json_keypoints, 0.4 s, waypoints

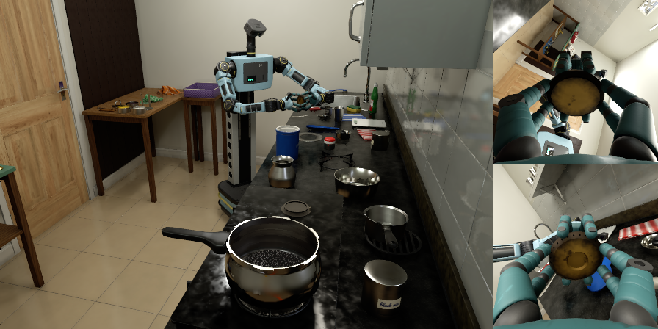R 538 72 202, 0 100 0, 86 0 -50, 67, tips 19 -41 131, 19 41 131, -19 42 131, -19 -41 131. L 540 84 202, 0 -100 -1, 50 0 87, 65, tips 19 40 131, 19 -41 131, -19 -43 131, -19 42 131. Base. Camera 2372 -1340 735, -81 45 -38, 49 87 -1
{"right": {"points": [538.0, -47.7, 202.7, 500.6, 72.4, 224.1, 575.5, 72.3, 180.6], "thumb": [18.7, -41.4, 131.0], "index": [18.6, 41.3, 131.1], "middle": [-18.6, 41.6, 131.1], "ring": [-18.6, -41.0, 131.1]}, "left": {"points": [539.9, 204.0, 202.5, 561.7, 83.9, 238.9, 519.0, 84.2, 164.9], "thumb": [18.8, 40.4, 130.6], "index": [18.6, -41.3, 130.9], "middle": [-18.6, -42.7, 131.0], "ring": [-18.6, 41.6, 131.1]}, "base": [0.0, 0.0, 0.000]}

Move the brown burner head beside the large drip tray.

{"right": {"points": [538.0, -47.3, 202.5, 529.3, 72.7, 207.2, 546.6, 72.7, 197.1], "thumb": [18.7, -7.9, 124.3], "index": [18.6, -1.9, 120.6], "middle": [-18.6, -1.8, 120.7], "ring": [-18.6, 2.9, 120.1]}, "left": {"points": [539.8, 203.5, 203.0, 551.9, 83.4, 222.9, 528.3, 83.5, 182.1], "thumb": [17.9, 28.9, 130.8], "index": [20.6, -18.1, 128.4], "middle": [-16.6, -16.5, 128.7], "ring": [-16.6, 18.8, 129.1]}, "base": [0.1, 0.0, 0.000]}
